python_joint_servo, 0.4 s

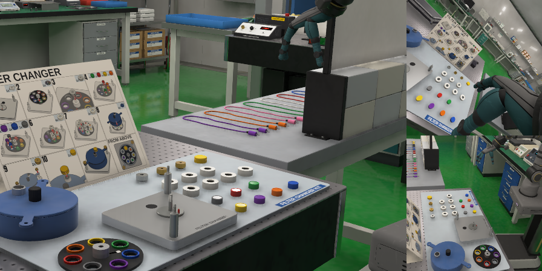R joints -6 -10 4 102 -7 51 14, 459 71 339, 0 0 -100, 100 0 0, 81, tips 13 -10 103, 20 89 104, 5 90 105. Torso joints 521. Base. Camera -454 1146 537, 72 -64 -26, -66 -75 4
arm.servo_j([-0.111, -0.176, 0.076, 1.788, -0.129, 0.896, 0.238])
arm.gripper.move(0.081)
arm.move_thumb(0.013, -0.010, 0.103)
arm.move_index(0.020, 0.089, 0.104)
arm.move_middle(0.005, 0.090, 0.105)
torso.move(0.521)
base.move(0.000, 0.000, 0.000)

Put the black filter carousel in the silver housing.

arm.servo_j([-0.111, -0.177, 0.075, 1.789, -0.129, 0.896, 0.237])
base.move(0.039, 0.104, 0.083)
